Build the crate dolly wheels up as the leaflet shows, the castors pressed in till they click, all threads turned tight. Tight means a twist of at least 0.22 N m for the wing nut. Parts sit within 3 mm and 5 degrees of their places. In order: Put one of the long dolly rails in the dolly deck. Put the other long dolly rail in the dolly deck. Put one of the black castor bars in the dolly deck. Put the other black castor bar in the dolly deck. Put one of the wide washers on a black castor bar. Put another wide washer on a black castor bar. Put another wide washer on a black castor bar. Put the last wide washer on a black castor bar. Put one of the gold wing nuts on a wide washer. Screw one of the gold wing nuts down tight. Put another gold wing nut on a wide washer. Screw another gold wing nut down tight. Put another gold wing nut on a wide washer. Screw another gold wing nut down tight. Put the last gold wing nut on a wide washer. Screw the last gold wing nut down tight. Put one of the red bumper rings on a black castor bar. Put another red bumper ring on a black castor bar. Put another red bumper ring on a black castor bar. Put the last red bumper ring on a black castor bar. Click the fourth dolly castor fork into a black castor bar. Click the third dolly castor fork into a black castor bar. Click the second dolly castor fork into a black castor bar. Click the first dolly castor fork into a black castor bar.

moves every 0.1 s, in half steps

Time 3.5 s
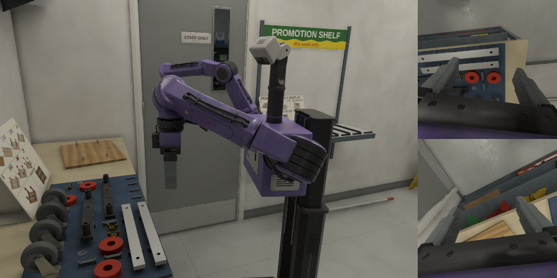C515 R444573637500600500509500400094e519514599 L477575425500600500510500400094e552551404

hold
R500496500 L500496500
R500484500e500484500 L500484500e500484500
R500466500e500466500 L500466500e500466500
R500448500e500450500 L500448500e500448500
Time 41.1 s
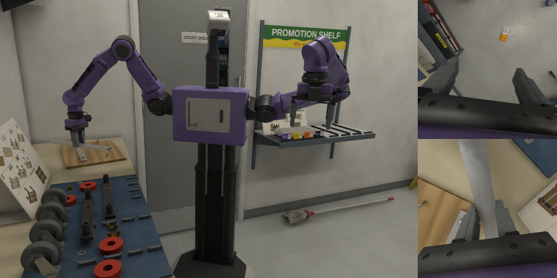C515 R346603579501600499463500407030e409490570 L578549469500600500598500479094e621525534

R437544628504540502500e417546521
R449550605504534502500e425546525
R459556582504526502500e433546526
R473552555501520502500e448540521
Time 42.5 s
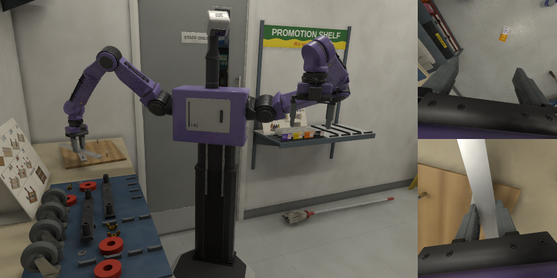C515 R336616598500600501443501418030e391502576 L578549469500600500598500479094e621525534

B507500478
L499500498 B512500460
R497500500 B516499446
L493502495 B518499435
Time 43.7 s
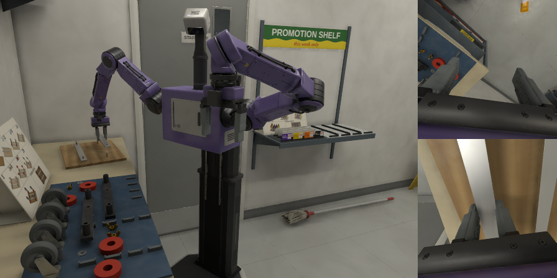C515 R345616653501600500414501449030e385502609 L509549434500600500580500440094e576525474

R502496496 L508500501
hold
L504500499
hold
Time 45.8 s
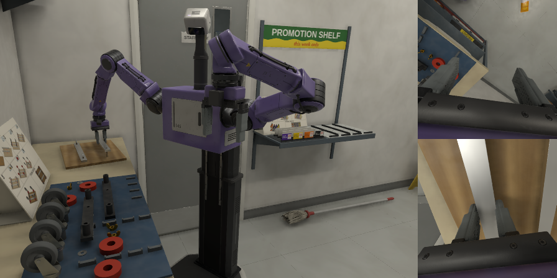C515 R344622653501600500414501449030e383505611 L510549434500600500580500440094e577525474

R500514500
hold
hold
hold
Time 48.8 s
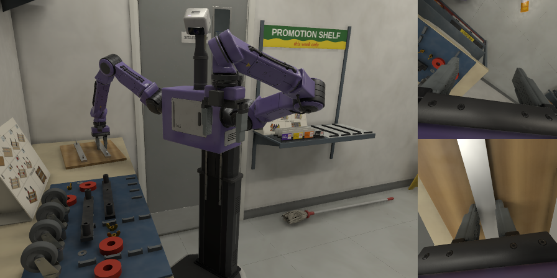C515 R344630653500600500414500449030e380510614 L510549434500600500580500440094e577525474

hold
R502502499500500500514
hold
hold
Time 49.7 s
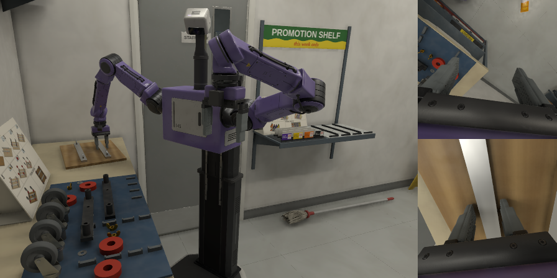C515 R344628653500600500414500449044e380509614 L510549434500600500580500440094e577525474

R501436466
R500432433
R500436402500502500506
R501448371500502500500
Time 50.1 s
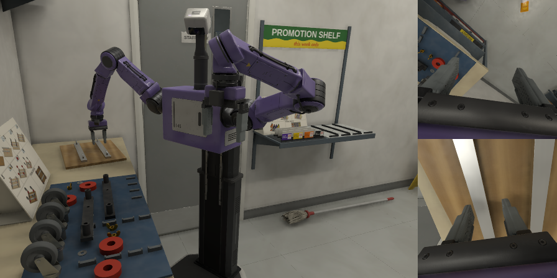C515 R344618642500600500413500450050e385502605 L510549434500600500580500440094e577525474

R503458351500504500500
R506468338
R509476336499504498500
R515482334499504498500
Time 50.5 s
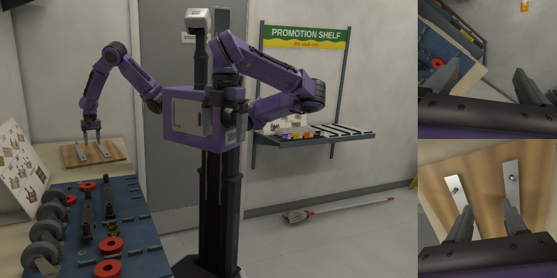C515 R345613617500600501412500452050e393496589 L510549434500600500580500440094e577525474

R519486333499506498500
R526490335e563496406
R532494333497506500500e566500410
R539496335
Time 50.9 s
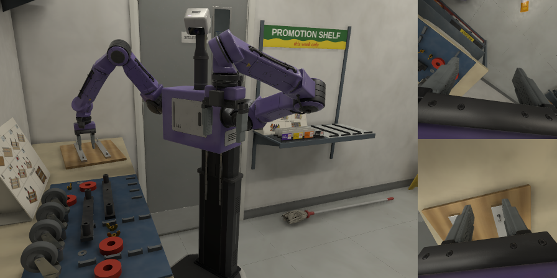C515 R349611591500600501411500455050e402495574 L510549434500600500580500440094e577525474

R547498336497506500500
R555498340499506498500
R564500343499506498500
R572502347499506498500e571498463
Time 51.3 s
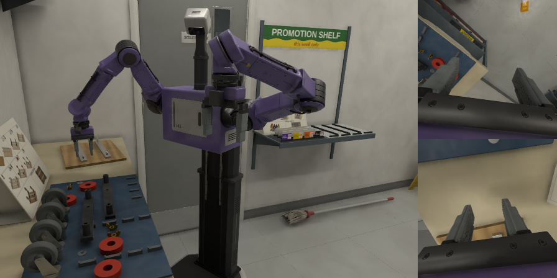C515 R358611566500600501409500458050e415496562 L510549434500600500580500440094e577525474

R578502352e556488490
R585502354497504500500e542480507
R591502357497504500500e531482513
R596504361497506500500e523486512
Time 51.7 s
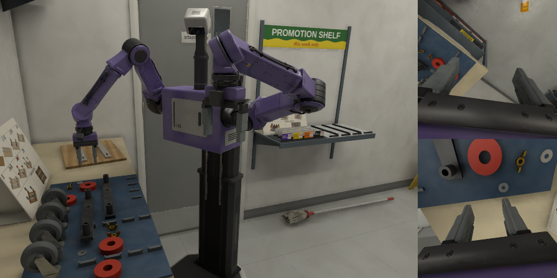C515 R371612543500600501408501460050e424494560 L510549434500600500580500440094e577525474

R602504361e515492509
R604506365497504500500e508498501
R607508368497504500500e502504493
R606512376e497510484
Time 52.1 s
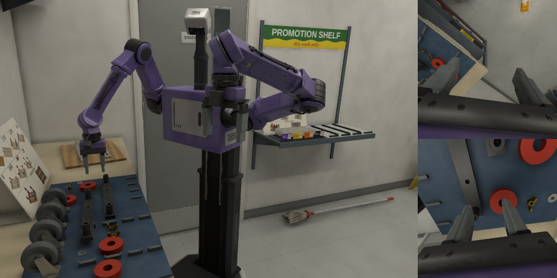C515 R387613522500600501407500462050e426494560 L510549434500600500580500440094e576525474

R600516388497504500500e495518478
R584522407e500522472
R566528429e503526469
R540532455e499526473
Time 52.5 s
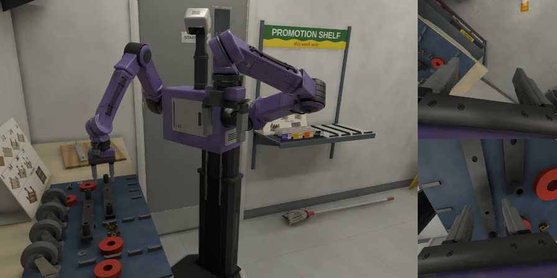C515 R400617508500600501407500463050e427497556 L510549434500600500580500440094e577525474

R521532478e491522479
R508524491e488514489
hold
hold
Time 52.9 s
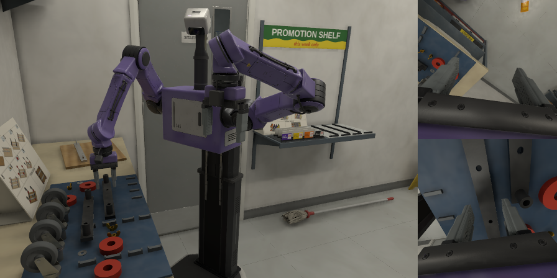C515 R402620506500600500407500463050e426500554 L510549434500600500580500440094e577525474

hold
hold
R503510500
R504522502
R504540502
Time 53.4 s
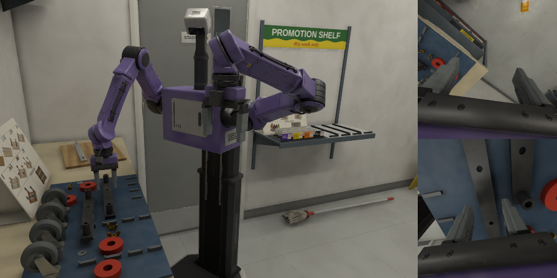C515 R403622506500600500407500463050e425501553 L510549434500600500580500440094e577525474

R503550500
R503552500
R502546499
R500536500
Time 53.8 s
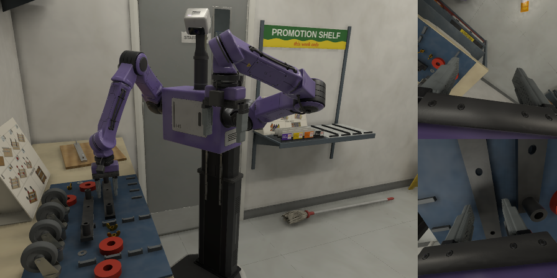C515 R403630506500600500407500464050e424505549 L510549434500600500580500440094e577525474

R501526502
R501516502
hold
hold
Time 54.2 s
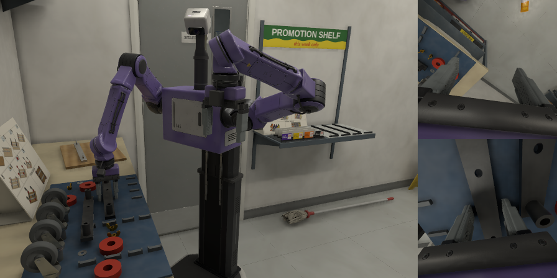C515 R403633506500600500407500463050e423507547 L510549434500600500580500440094e577525474

R500500500500500500460
R500500500500500500460
R498500501500500500460
R500500500500500500490
R500500500500500500490
R500500500500500500490
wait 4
R500484500
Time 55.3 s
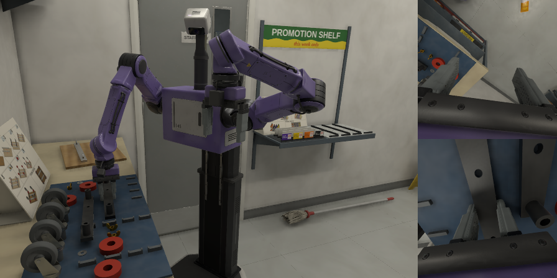C515 R403633506500600500407500463034e423507547 L510549434500600500580500440094e577525474

R498466501500502500500
R492438506500508500500
R483416517500516500500
R461406534500522500500
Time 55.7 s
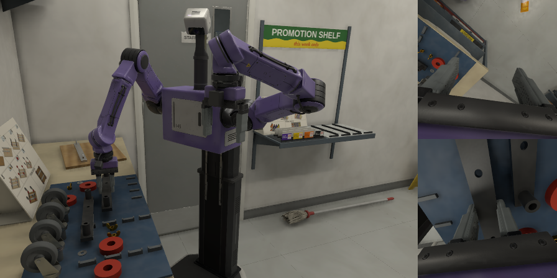C515 R402624507500600500405500468034e425503551 L510549434500600500580500440094e576525474

R436410554500528500500
R411428577500534500500e473452565
R392448595502542499500e461462563
R385468609502546499500e451474557
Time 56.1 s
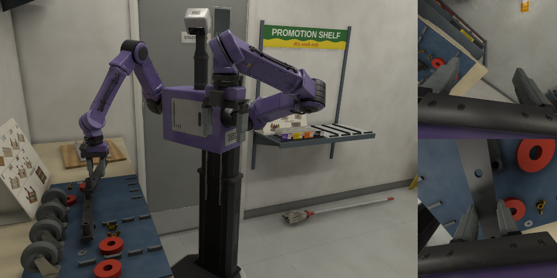C515 R390613517500600500401500484034e422494561 L510549434500600500580500440094e577525474

R384482617500550500500e449482551
R387492625500554500500e450488546
R392496631501558502500e451492545
R400496637501560502500
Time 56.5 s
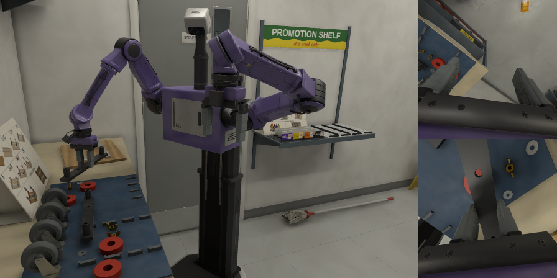C515 R370612538501600499401501516034e414492569 L510549434500600500580500440094e577525474

R409498645501562502500
R420498652501562502500
R432498658501562502500
R445498660503560500500
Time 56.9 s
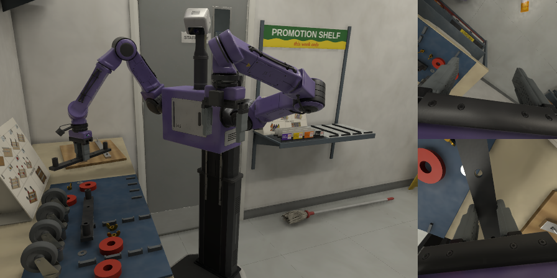C515 R357612562500600499412501548034e407491577 L510549434500600500580500440094e577525474

R454496663503558500500
R465498667503556500500
R472498669501552502500e475500551
R482502669500548500500e473502555
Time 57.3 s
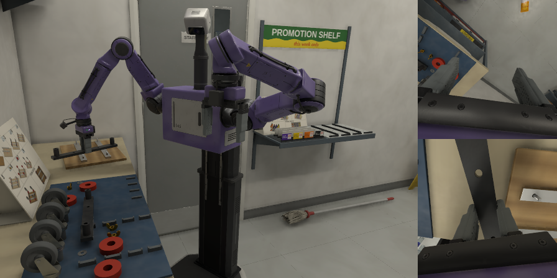C515 R351612587500600499431501572034e403490586 L510549434500600500580500440094e577525474

R487508665500542500500e470506558
R493518647503536500500e467512558
R495524625503528500500e465516552
R499530588503520500500
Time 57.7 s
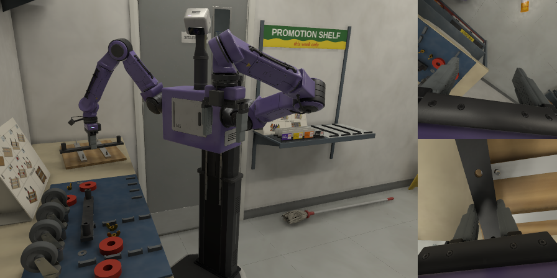C515 R350615610500600499446501584034e398491595 L510549434500600500580500440094e577525474

R500530557503514500500
R500522528
hold
hold
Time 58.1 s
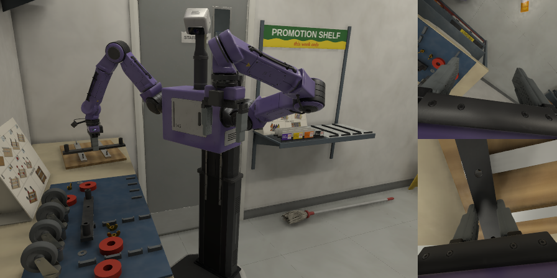C515 R350619615500600500450500586034e394494599 L510549434500600500580500440094e577525474

hold
hold
R499506498
R496514498
R495518497
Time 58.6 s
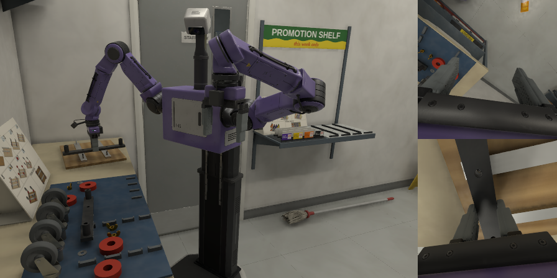C515 R349620615500600500450500586034e393495599 L510549434500600500580500440094e577525474

R497518500
R500516500498500501500
R500512500
hold
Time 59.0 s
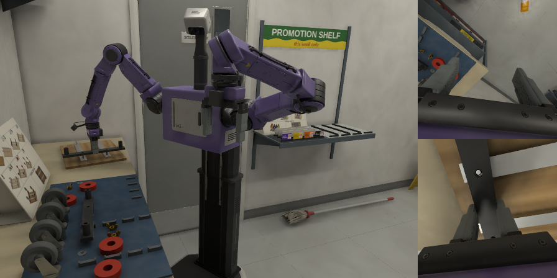C515 R349623615500600500450500586034e391496600 L510549434500600500580500440094e577525474

R500502500
hold
hold
hold
R502502499
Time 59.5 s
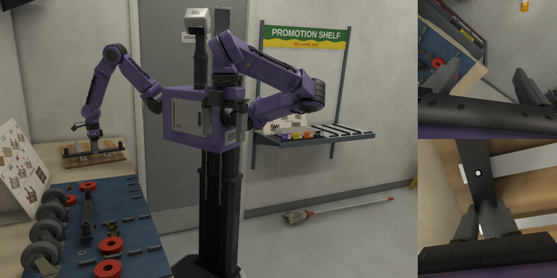C515 R349624615500600500450500586034e390497600 L510549434500600500580500440094e577525474

R502508499
R502512499
R502510499
R502508499
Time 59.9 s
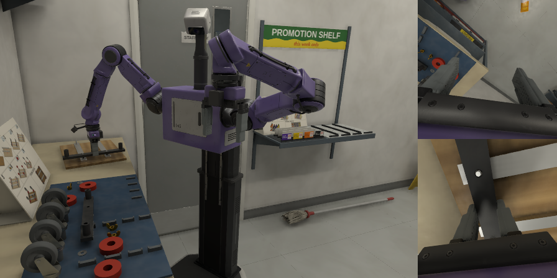C515 R349626615500600500450500586034e389498600 L510549434500600500580500440094e577525474

R503506500
hold
hold
R500498500
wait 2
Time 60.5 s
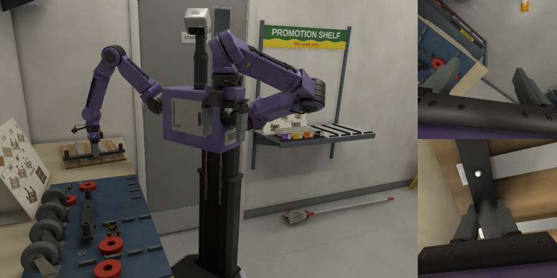C515 R349627615500600500450500586034e388499600 L510549434500600500580500440094e577525474

hold
R500500500
R503504500
R503506500
R502506499
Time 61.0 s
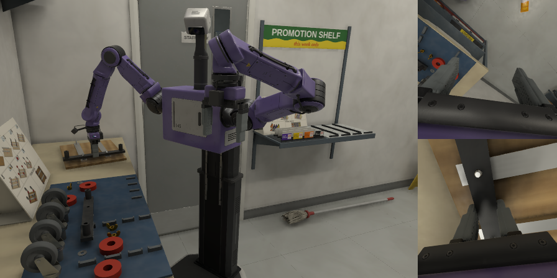C515 R349627615500600500450500586034e388499601 L510549434500600500580500440094e577525474

R500502500
R500502500500500500514
hold
hold
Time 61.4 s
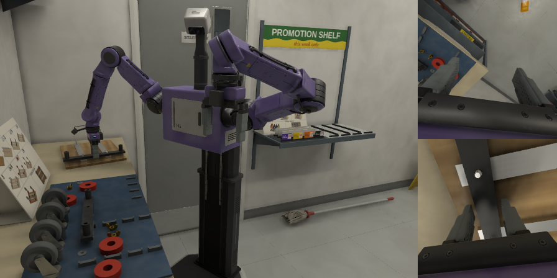C515 R349628615500600500450500586048e387499601 L510549434500600500580500440094e577525474

hold
R500498500
R500484500
R500464500500498500500
R502432496500482500500
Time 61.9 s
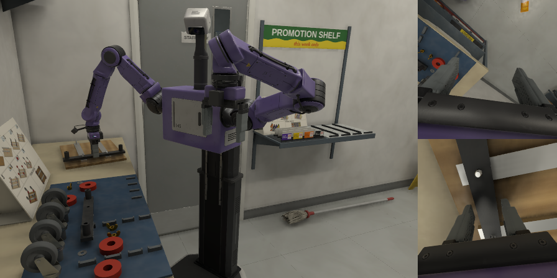C515 R349627615500600500450500586048e388498600 L510549434500600500580500440094e577525474

R501406489500466500500
R504386473502446499500
R506380457502434499503e590446458
R506390434502424499500e587460435
